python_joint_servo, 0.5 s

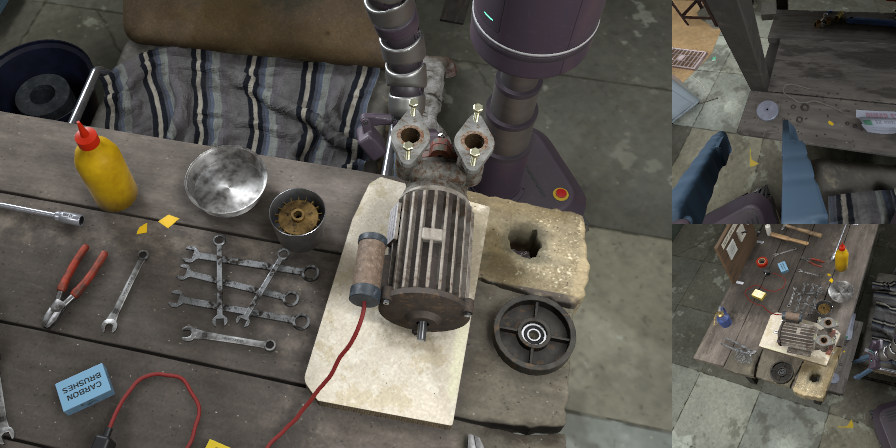R joints -31 31 17 26 122 16 -26, 453 296 186, 26 61 -75, 95 -31 7, 90. Torso joints 365. Camera 856 1113 1656, -14 -49 -86, -94 35 -4
arm.servo_j([-0.533, 0.534, 0.305, 0.455, 2.127, 0.287, -0.448])
arm.gripper.move(0.090)
torso.move(0.365)

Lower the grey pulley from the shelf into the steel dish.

arm.servo_j([-0.510, 0.534, 0.284, 0.456, 2.151, 0.289, -0.452])
torso.move(0.324)
